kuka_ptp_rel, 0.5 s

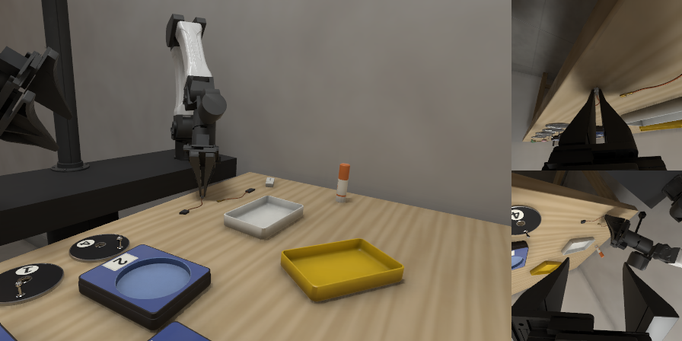R joints 14 -38 140 37 45 4, 226 -134 181, 28 79 -54, -56 59 58, 75. L joints 29 -10 152 6 80 -16, 283 156 14, 37 -41 -84, 74 67 0, 6. Camera 817 -377 269, -56 79 -25, 81 59 5

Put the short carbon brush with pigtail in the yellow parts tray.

L: PTP_REL {A1 0.53, A2 -5.34, A3 -8.40, A4 13.78, A5 0.35, A6 0.22}
L: GRIP(0.0)
